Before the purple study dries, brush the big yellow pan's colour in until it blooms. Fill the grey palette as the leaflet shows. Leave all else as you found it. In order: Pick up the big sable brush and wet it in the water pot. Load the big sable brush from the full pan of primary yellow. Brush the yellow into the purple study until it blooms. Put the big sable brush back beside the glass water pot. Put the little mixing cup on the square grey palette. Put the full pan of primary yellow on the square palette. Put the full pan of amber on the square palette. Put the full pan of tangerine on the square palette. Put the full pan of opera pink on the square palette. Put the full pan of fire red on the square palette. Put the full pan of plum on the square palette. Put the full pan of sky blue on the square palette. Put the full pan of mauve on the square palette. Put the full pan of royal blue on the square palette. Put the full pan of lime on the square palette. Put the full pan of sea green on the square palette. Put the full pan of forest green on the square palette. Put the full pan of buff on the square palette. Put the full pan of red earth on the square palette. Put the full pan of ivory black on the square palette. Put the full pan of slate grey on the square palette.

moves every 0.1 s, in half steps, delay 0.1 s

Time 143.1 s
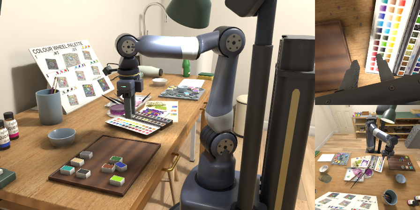C518 R477583468500600502521498598035e558524489

R499500391498526501500
R497502392498524501500
R497504392498524501500
R499506391497522500500
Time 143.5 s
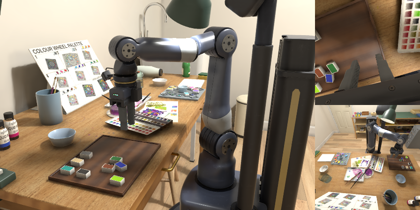C518 R477583444500600501540499591035e550524485

R499510391497524500500
R497518395498526501500
R498526413498528501500
R498530438498528501500
